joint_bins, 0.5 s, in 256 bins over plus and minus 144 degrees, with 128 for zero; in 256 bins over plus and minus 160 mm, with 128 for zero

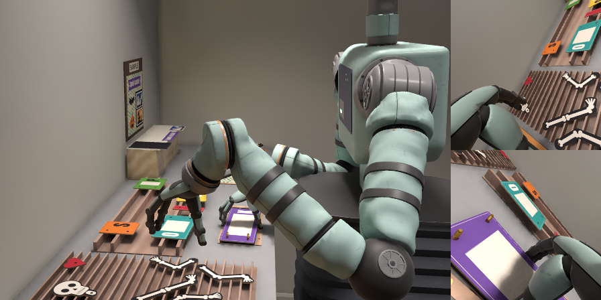R joints -2 14 -44 127 8 -104 76, 314 -94 10, 4 -4 -100, 100 -5 4, 81, tips 13 -12 103, 18 83 105, 4 83 105. L joints 9 41 8 128 86 -107 35, 404 304 153, 1 0 -100, -91 42 -1, 81, tips 13 10 103, 20 -89 104, 6 -90 105. Torso joints 284. Base. Camera 260 1084 505, 8 -97 -25, -100 -9 2

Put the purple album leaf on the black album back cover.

128 128 128 128 128 128 128 255 128 120 124 128 133 127 128 133 128 128 128 128 128 128 128 128 255 128 128 128 128 128 128 128 128 128 128 128 128 128
